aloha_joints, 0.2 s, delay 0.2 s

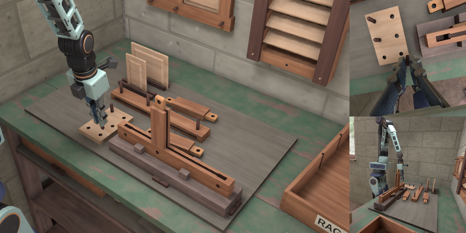R joints 67 32 29 133 135 -13 16, 339 -232 117, 18 -3 -98, -27 -96 -2, 9. Torso joints 441. Base. Camera -476 -742 878, 74 25 -62, 33 -94 2
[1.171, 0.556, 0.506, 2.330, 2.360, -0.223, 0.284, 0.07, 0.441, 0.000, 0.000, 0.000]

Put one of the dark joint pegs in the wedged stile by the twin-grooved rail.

[1.413, 0.504, 0.380, 2.520, 2.160, 0.265, 0.112, 0.00, 0.440, 0.000, 0.000, 0.001]
